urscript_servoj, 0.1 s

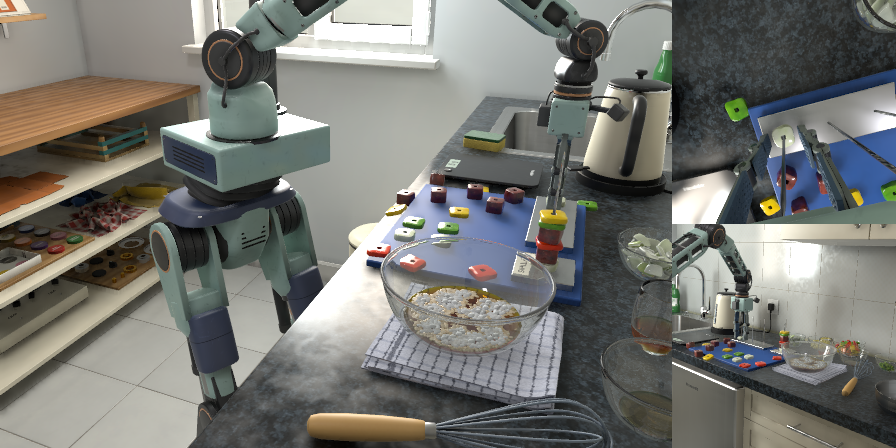R joints -26 50 22 76 -20 57 26, 498 376 46, 0 0 -100, 42 -91 0, 48. Torso joints 418. Base. Camera 966 -628 442, -67 62 -41, 68 73 0
servoj([-0.4473, 0.8795, 0.3811, 1.3293, -0.3479, 0.9965, 0.4571])
rq_move(166)
set_torso([0.418])
set_base([0.000, 0.000, 0.0000])

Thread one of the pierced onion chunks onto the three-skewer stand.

servoj([-0.4381, 0.8198, 0.3865, 1.4125, -0.3396, 0.9729, 0.4712])
